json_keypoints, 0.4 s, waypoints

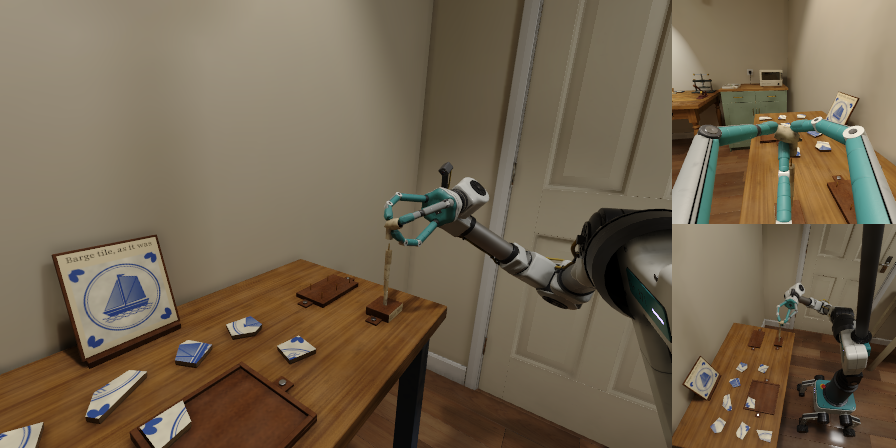R 460 -115 184, 26 96 -7, 83 -26 -50, 19, tips 0 -15 198, 14 8 198, -14 8 198. Camera 281 399 313, 50 -83 -24, -85 -52 3
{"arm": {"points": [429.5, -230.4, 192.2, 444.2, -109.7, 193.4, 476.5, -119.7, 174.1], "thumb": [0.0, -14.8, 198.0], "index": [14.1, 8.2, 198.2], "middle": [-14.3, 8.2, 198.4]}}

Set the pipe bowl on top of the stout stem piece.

{"arm": {"points": [429.9, -230.1, 184.2, 450.8, -111.4, 180.9, 470.8, -117.7, 169.1], "thumb": [0.0, -10.4, 196.8], "index": [1.1, 4.2, 194.2], "middle": [-0.1, 3.1, 193.4]}}
